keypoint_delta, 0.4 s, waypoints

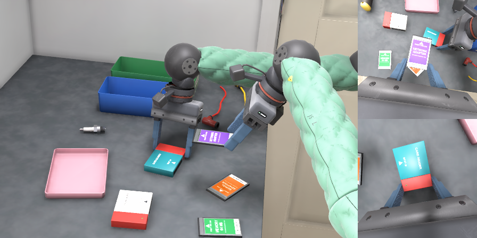R 15 755 1135, -9 97 -24, -94 0 33, 70. L 138 632 1003, -49 87 10, 18 -1 98, 53. Camera 1570, 2 51 86, 100 -4 0

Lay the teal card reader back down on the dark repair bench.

R495473494497499506513499490 L500500500498500490501500510
